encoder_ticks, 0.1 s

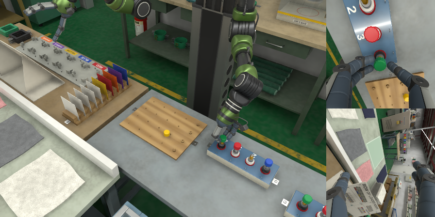R joints 14 15 117 0 -109 0, 648 -362 402, 87 -22 -44, 43 -11 90, 126, tips 0 -75 146, 12 74 147, -12 74 147. L joints 31 -3 95 32 -67 125, 462 384 86, 0 0 -100, 95 -31 0, 26, tips 0 22 146, 12 -21 146, -12 -22 146. Torso joints 819. Base. Camera 1137 626 897, -56 -45 -69, -61 79 -1
2209,2224,3384,2049,810,2047,126,0,-75,146,12,74,147,-12,74,147,2396,2015,3132,2412,1289,3471,26,0,22,146,12,-21,146,-12,-22,146,819,0,0,2048

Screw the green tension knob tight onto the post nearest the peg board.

2207,2225,3381,2048,811,2048,126,0,-75,146,12,74,147,-12,74,147,2395,2016,3129,2411,1290,3471,26,0,22,145,12,-22,147,-12,-21,147,819,0,0,2048
